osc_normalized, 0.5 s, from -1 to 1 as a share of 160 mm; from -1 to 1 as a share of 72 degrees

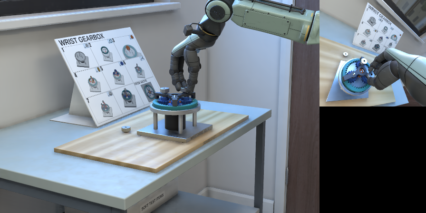R 462 91 145, 2 0 -100, 95 -30 2, 16, tips 18 38 148, 31 74 149, 8 73 149, -13 51 68. Camera -422 1288 451, 62 -75 -24, -78 -63 -2

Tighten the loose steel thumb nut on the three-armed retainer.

[0.007, 0.002, -0.003, -0.003, -0.001, -0.555, 0.98, 0.006, 0.003, 0.000, 0.000, 0.000, 0.000, 0.000, 0.000, 0.000, 0.000, 0.000, 0.000]
